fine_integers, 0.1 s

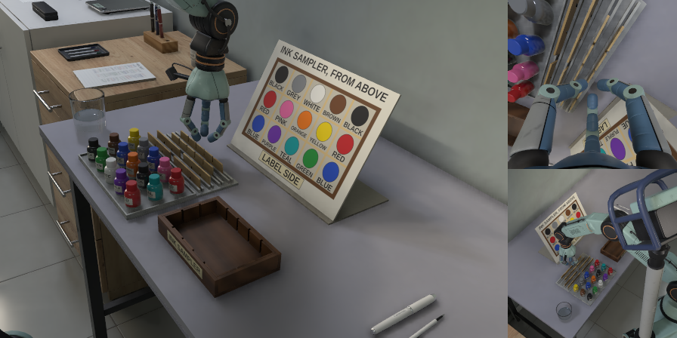R 489 320 812, -7 -4 -100, 87 49 -8, 18, tips 0 -17 147, 14 9 146, -14 9 146. Base. Camera 479 -731 1343, 10 86 -51, 100 -9 4
48940,32016,81198,-15660,-26725,1144,1769,0,-1696,14651,1442,862,14626,-1440,863,14626,0,0,0

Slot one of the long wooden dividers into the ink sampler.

48781,31965,79814,-15656,-26724,1151,1770,0,-1703,14651,1467,887,14640,-1465,888,14640,-7,-2,0
